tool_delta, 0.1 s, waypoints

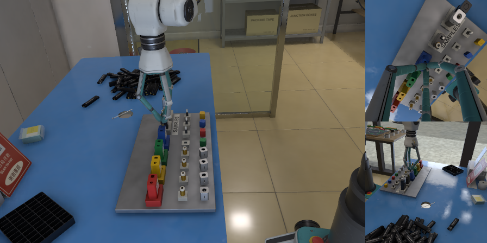R -84 434 707, 0 100 -1, 100 0 1, 3, tips 0 -6 199, 8 4 199, -8 4 199. Base. Camera 538, -3 54 84, 100 6 0

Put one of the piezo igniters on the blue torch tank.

R500497500500500500497t500503499i494498498m506499498 B500500500
